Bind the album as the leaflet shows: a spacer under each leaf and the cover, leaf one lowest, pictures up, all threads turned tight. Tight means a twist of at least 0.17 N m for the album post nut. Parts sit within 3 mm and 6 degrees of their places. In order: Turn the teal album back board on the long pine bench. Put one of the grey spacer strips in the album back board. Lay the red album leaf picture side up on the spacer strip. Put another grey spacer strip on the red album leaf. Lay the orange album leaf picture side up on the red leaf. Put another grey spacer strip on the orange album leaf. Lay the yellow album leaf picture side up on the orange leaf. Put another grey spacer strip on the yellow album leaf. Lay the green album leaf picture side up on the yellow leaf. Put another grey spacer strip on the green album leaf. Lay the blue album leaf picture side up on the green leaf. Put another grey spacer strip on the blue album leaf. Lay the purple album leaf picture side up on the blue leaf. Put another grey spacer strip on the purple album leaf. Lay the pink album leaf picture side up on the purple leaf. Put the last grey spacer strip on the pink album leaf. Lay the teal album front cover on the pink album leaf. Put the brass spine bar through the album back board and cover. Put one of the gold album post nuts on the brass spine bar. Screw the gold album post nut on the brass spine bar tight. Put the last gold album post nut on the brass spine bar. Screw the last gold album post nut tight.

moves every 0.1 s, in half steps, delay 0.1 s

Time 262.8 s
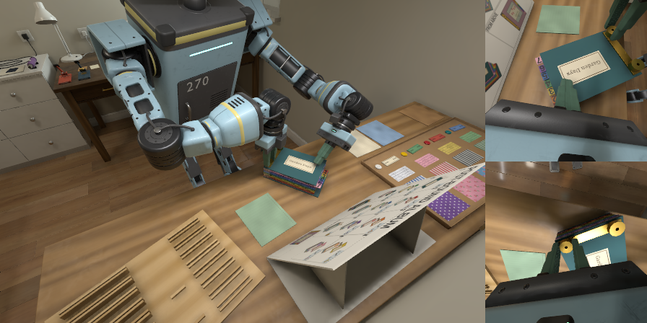C543 R520635390500600500577500563024e452585353 L559635387445572458454517587000e567611483

R504502499498618500500
R503502497498618499500
R503502497498618499500
R501502498500618498500e498520507
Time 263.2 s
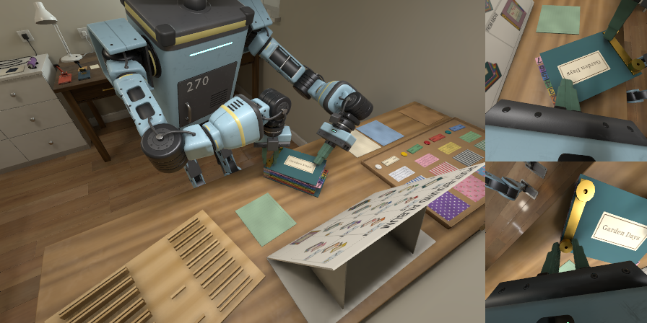C543 R520635390499600500598501479023e452590355 L559635387445572458454517587000e567611483

R501502498500616498500
R501502498498582499500
R501502498498534500500
hold
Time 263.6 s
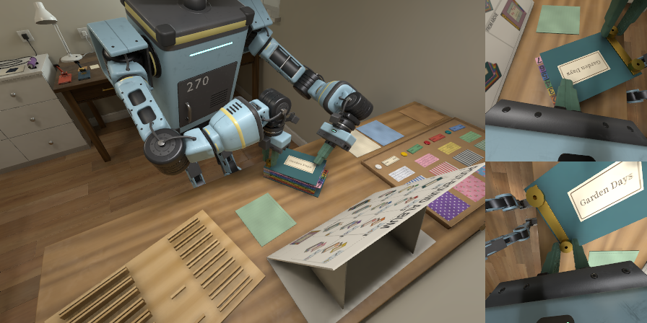C543 R520635390500600500569500428023e452593356 L559635387445572458454517587000e567611483

hold
R501502498500450500510
R501502498500400500507
R500500500502382500500e501472487
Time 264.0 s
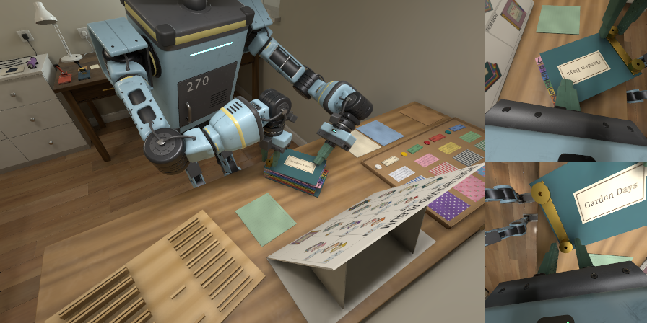C543 R521635390500600500591500458031e452591356 L559635387445572458454517587000e567611483

R500500500502382500500
R500500500500382500500
R500500500500382502500 L498506500
R500500500500384502500e502474493
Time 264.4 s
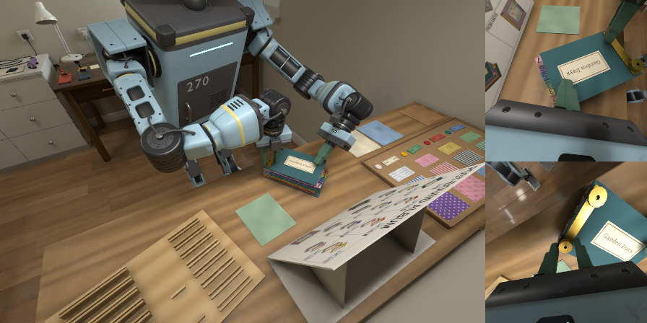C543 R520635390500600500589500545030e452586354 L559635387445572458454516587000e567611483

R500500500502384500500
R500498500502382500500
R500500500500382502500
R502500500500382502500e503478495
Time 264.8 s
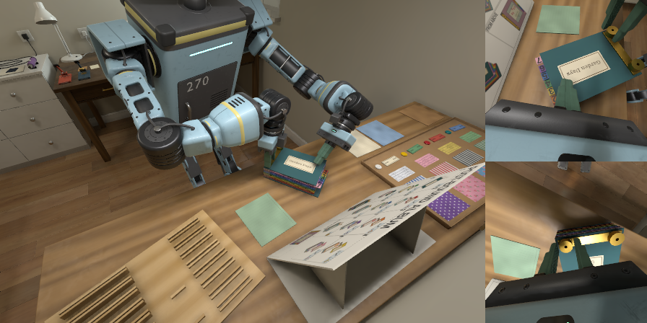C543 R521635390500600500521500598030e453582352 L559635387445572458454516587000e567611483

R500500500502382500500
R500500498502384500500
R500500500500384500500e503482497
R500500500500382500500
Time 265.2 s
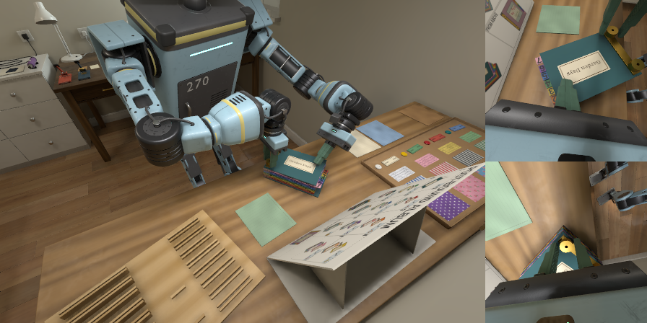C543 R521635390500600500437500578030e453578351 L559635387445572458454516587000e567611483

R500500500500382502500
R500500500500382502500
R502500500502382500500e501482498
R500500500502382500500
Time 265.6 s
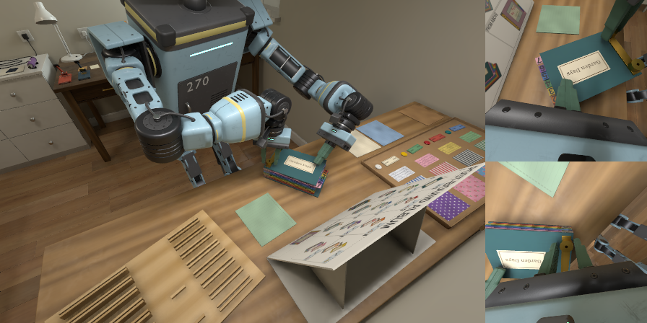C543 R521635390500600500400500499030e453575351 L559635387445572458454516587000e567611483

R500498498500384500500
R500500500500386500500 L498508500
R502500500502386500500e502486500
R500500500502388500500
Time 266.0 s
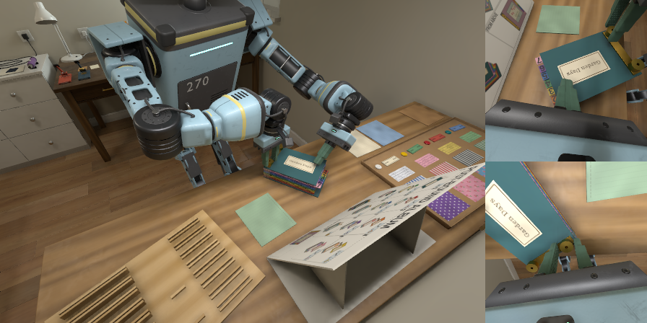C543 R521635390500600500437500422030e454572351 L559635387445572458454517587000e567611483

R500500498500388500500
R500500500500388500500
R502500500500390500500e504488501
R500500500500422502500
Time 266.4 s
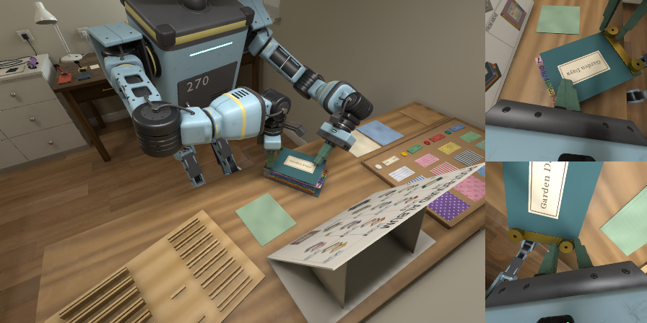C543 R521635390500600500517500401030e454570351 L559635387445572458454517587000e567611483

R500500500500468502469 L500506500
R500500500500528500500
R500500498500580498500
R500500498500606500500
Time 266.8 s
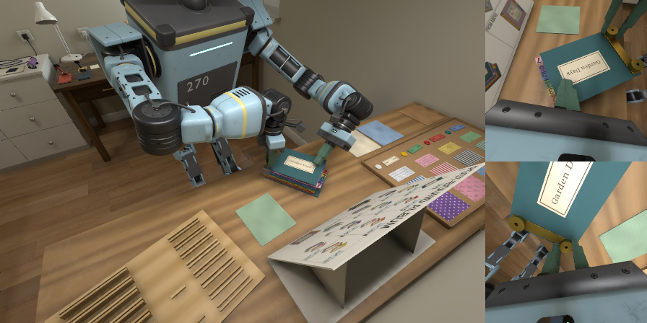C543 R521635390500600500503500400022e454571351 L559635387445572458454516587000e567611483

R500500500500612500500e500506500
R500500500498612500500
R500502500498612500500
R500502500498612500500
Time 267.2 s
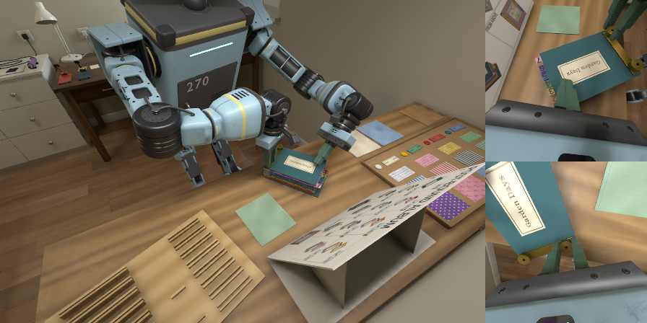C543 R520635390500600500426500432022e454573351 L559635387445572458454516588000e567611483

R500502500498614500500e500508502
R500502502498618500500
R502502501498618500500
R502502501500618500500
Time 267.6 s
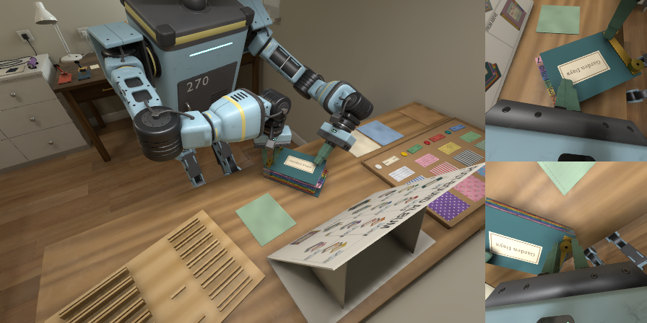C543 R520635389500600500401500514022e453575351 L559635387445572458454516588000e567611483

R502502501500616498500e499510502 L498508500
R502502501500616498500
R504502501500618498500
R504502501500618498500
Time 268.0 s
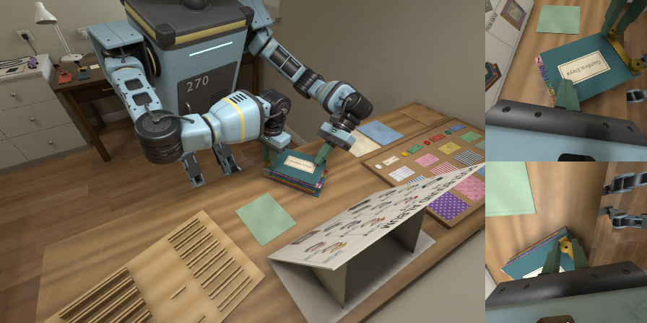C543 R520635390499600500449500586022e453578352 L559635387445572458454517587000e567610483

R504502501498618499500e500514502
R504502499498618499500
R504502499498618499500
R504502499498618499500
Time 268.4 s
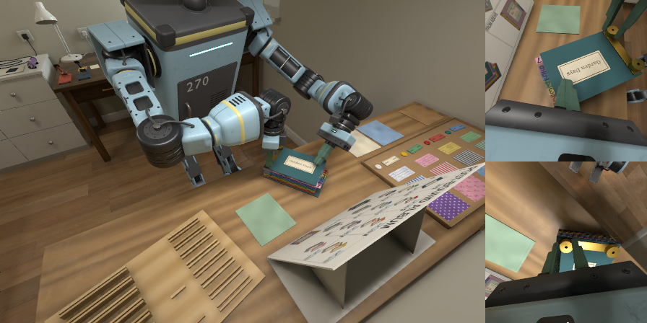C543 R520635390499600500536500593022e452582352 L559635387445572458454517587000e567611483

R504502499498618499500e499514504
R504502499498616499500
R504502499498618499500
R503502497498618499500
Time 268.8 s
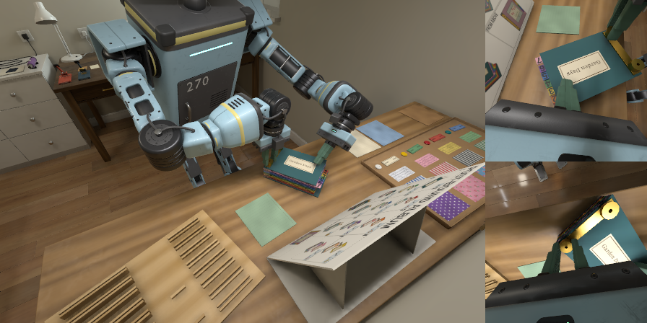C543 R520635390500600500595500530022e452586354 L559635387445572458454517587000e567611483

R503502497498618499500e500520506
R503502497498618499500
R501502498498616499500 L500506500
R501502498500594498500
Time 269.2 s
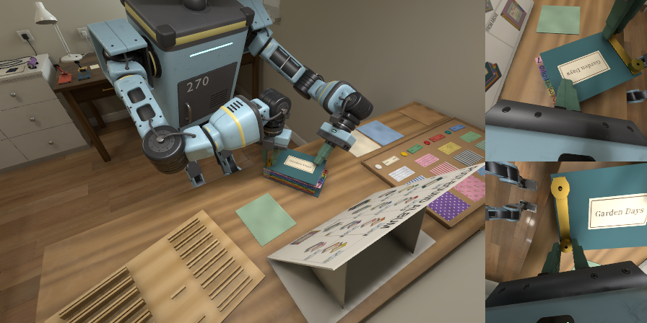C543 R520635390500600500583500445022e452592355 L559635387445572458454516587000e567611483

R501502498500548500500
R501502498500514500500
hold
hold
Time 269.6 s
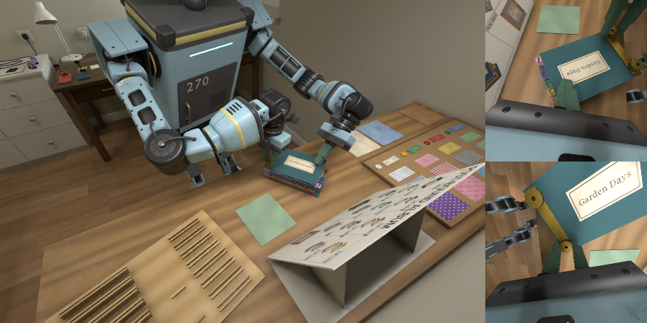C543 R520635390500600500569500428022e452593356 L559635387445572458454516587000e567611483

R501502498500450500510e500482494
R501502498500400500509
R502500500500382500500
R500500500502382500500e501476489 L500508500
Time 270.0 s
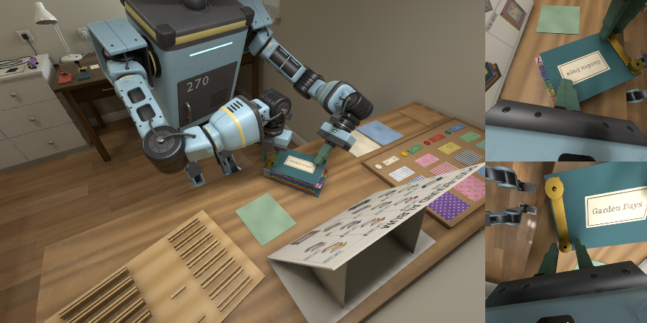C543 R521635390500600500598500480031e452589355 L559635387445572458454516587000e567611483

R500500498502384500500
R500500498500384502500
R500500500500382502500e503476495
R500500502500382500500 L500506500
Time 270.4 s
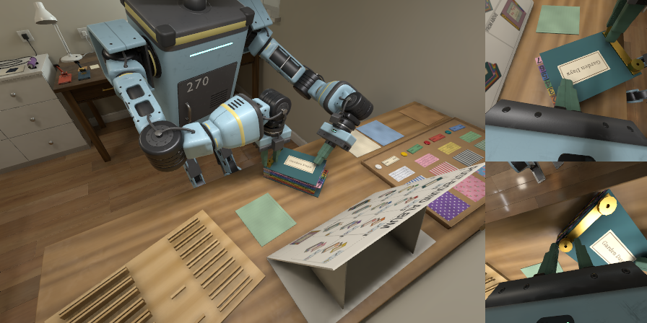C543 R520635390500600500577501564031e452584353 L559635387445572458454516587000e567611483

R502500500502384500500
R500502500502382501500
R500500498500382502500e503478495
R500500498500382500500 L498508500
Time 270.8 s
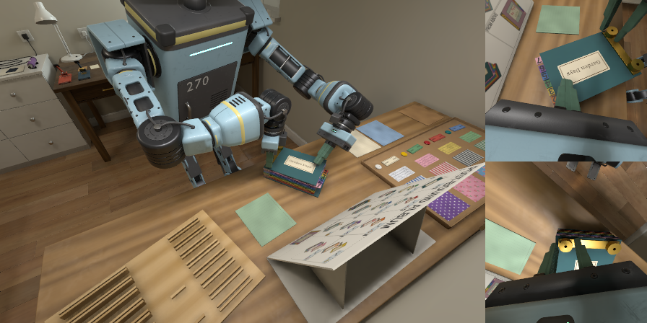C543 R520635390500600500498500600031e453580352 L559635387445572458454516588000e567611483

R502498500502384500500
R500500500502384501500 L500506500
R500500500500382500500e503480497
R500500500500382500500
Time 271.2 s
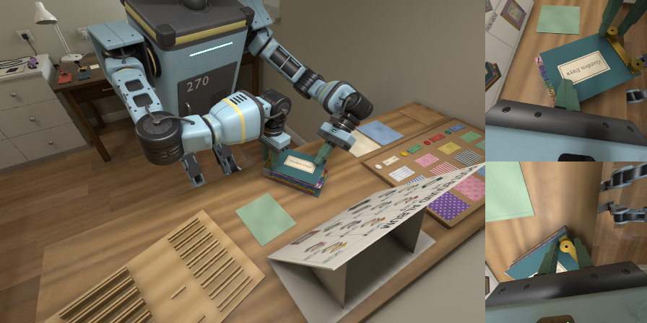C543 R520635390500600500421500561031e453577351 L559635387445572458454516588000e567611483

R500500500500382500500
R502500500502382500500
R502500500502382500500e502484500
R500500500500384500500
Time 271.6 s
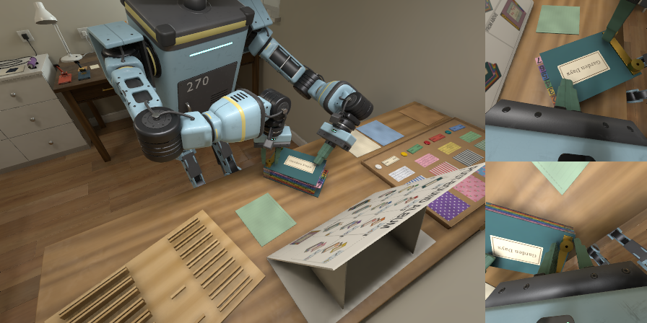C543 R521635390500600500403500476031e453574351 L559635387445572458454516588000e567610483

R500500500500386500500
R500500500500388502500 L500508500
R501500498500388502500e504486499
R501500498502388500500
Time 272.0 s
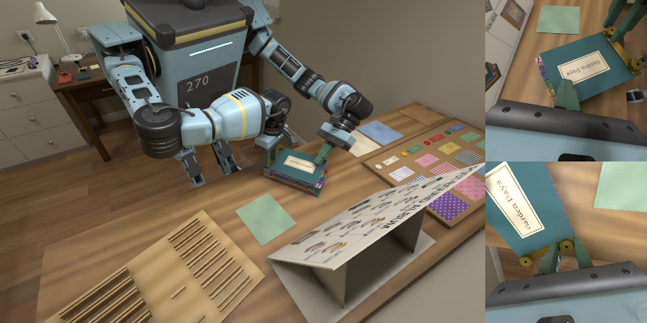C543 R521635390500600500455499411031e454571351 L559635387445572458454516587000e567610483

R500500500502388500500
R500500500500390500500 L500506500
R500500500500422500500e502490500
R500500500500468500469
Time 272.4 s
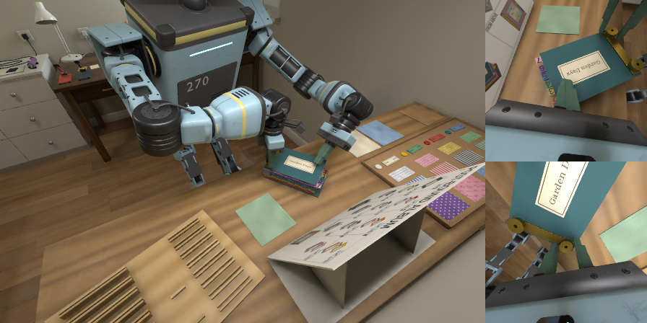C543 R521635390500600500528500404031e454570351 L559635387445572458454516588000e567611483

R500500500500528500500
R502500500500580500500
R502500500500606500500
R502500500500610500500e498506500
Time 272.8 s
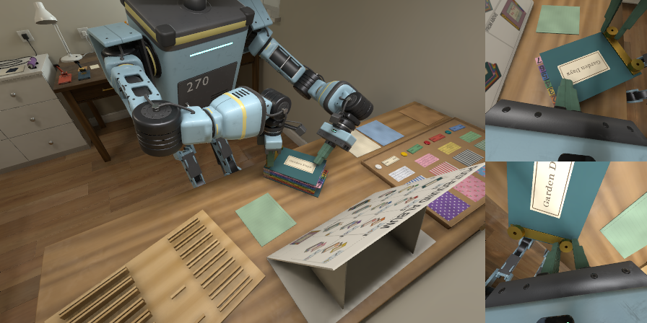C543 R520635390500600500481500402024e454571351 L559635387445572458454516588000e567611483

R502500500500612500500
R502500500498612500500
R502500500498614500500
R502500500498616499500e500508500
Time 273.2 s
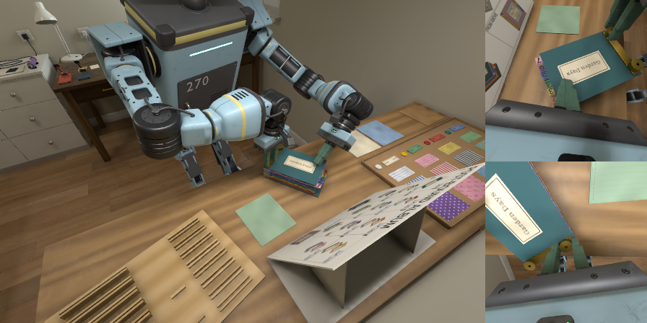C543 R520635390499600500414500450024e453574351 L559635387445572458454516588000e567610483

R502500500498616499500
R502500500500616500500
R502500501500618500500e499510502
R502500501498618500500
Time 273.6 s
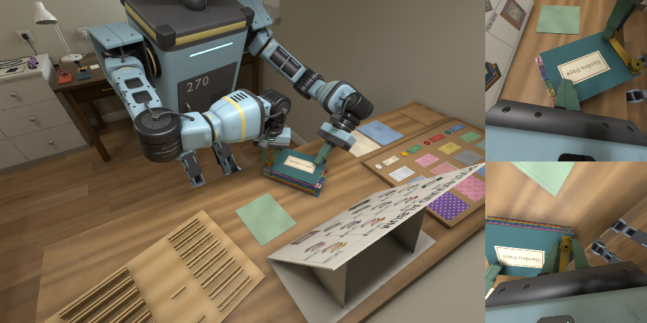C543 R520635390500600500407500536024e453576351 L559635387445572458454516588000e567611483

R502502501498618500500
R502502501500618498500 L498508500
R502502500500618498500e498512500
R504502499500618498500
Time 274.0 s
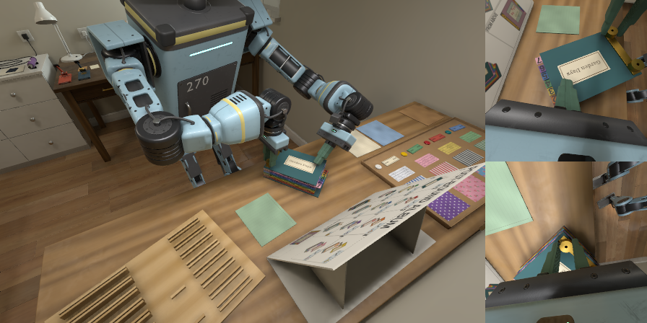C543 R520635390499600500470500595024e453579352 L559635387445572458454517587000e567611483

R504502499498618499500
R504502499498618499500
R504502499500616498500
R504500499500616498500e497514505
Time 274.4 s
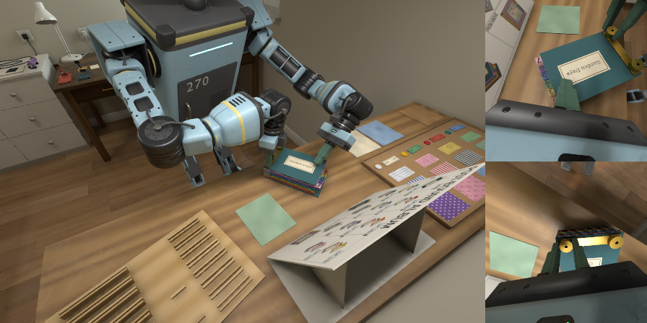C543 R520635390499600500556500583024e452583353 L559635387445572458454517587000e567611483

R502500500498618499500
R502502500498618499500
R502502500498618499500
R502502500500618500500e500518506
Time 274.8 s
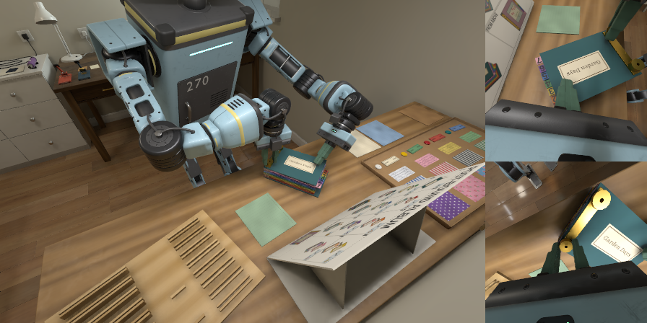C543 R520635390500600499600500508024e452587354 L559635387445572458454517587000e567610483

R502502500500618500500
R502502500500616498500
R502502500498594499500 L499506502
R502502500500548500500
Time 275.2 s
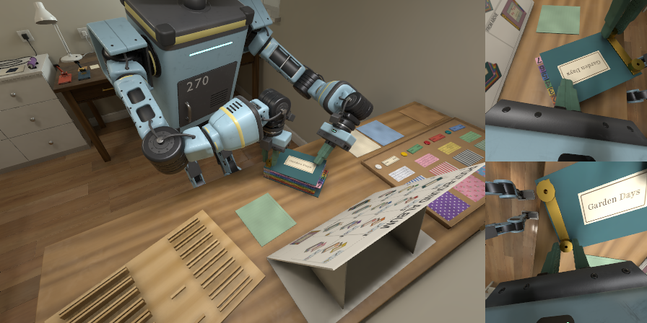C543 R520635390500600500574500432023e452592356 L559635387445572458454517587000e567610483

R502500500500514500500
hold
hold
R502500500500452500510e502486493 L498508500
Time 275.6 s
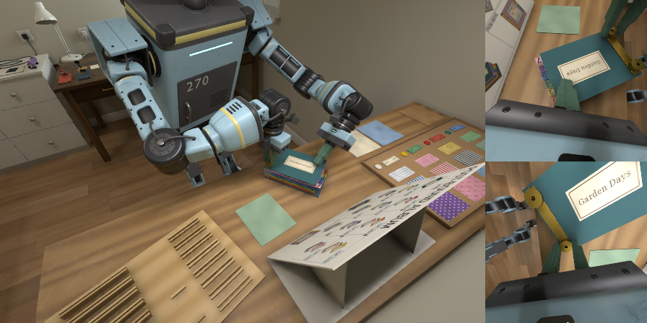C543 R520635390500600500569500428022e452593356 L559635387445572458454517587000e567610483

R502500500500404500509
R502500500500388500500
R500500498500388502500e502474491 L499506502
R500502498502390501500
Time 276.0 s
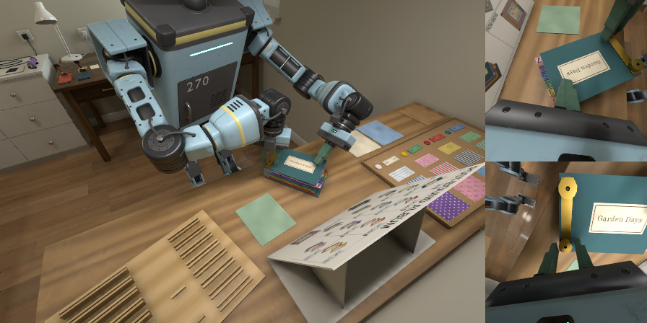C543 R521635390500600499600500498031e452588354 L559635387445572458454517587000e567611483

R500500500502390501500
R500500500500390500500e502478493
R500500500500390500500
R500500500502388501500
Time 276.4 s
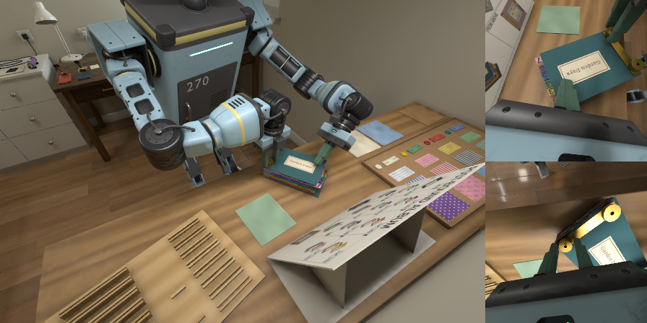C543 R521635390500600500569500573031e452583353 L559635387445572458454517587000e567611483

R500500500502388501500
R500500500500390500500e501480496
R500500500500390500500
R500500500502390500500
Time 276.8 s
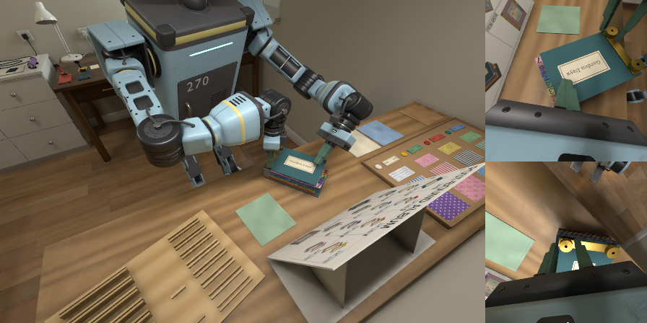C543 R521635390500600500491500600031e453580352 L559635387445572458454517587000e567611483

R500500500502396500500
R500500500500436500500 L498508500
R500500500498478500469
hold
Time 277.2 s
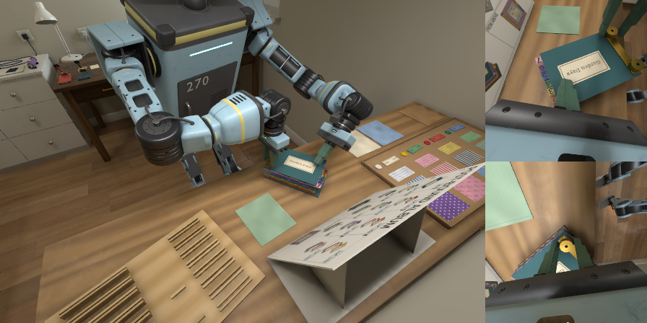C543 R520635390500600500444500583025e453578352 L559635387445572458454517587000e567611483

R502500500500500500500 L499506502
hold
R502500500500508500500e502494500
R502500500500548500500e500498500
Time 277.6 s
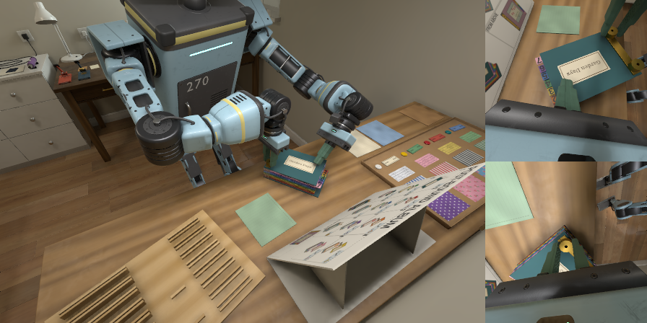C543 R520635390500600500446500584024e453578352 L559635387445572458454517587000e567611483

R502500500500588500500
R502500500500606500500
R502500500500612500500 L498508500
R502500500498612499500e499514502
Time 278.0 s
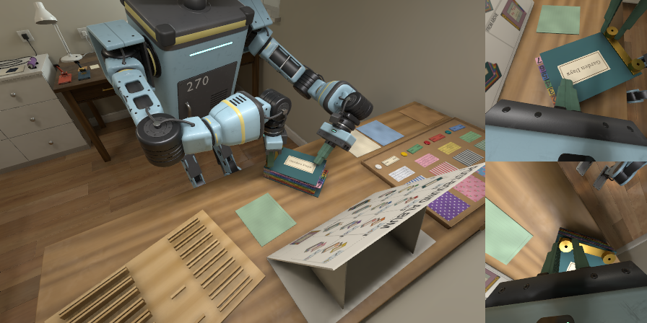C543 R520635390500600500517500599024e453581352 L559635387445572458454517587000e567610483

R502500500498610499500
R502500500500610500500
R502500500500604500500
R502500501498566500500e500506502
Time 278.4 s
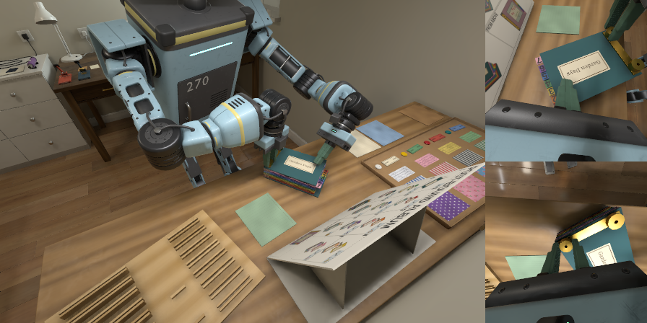C543 R520635390500600500583500556024e452585353 L559635387445572458454517587000e567611483

hold
R502500501500504500500
L498506500
R502500501500508500500
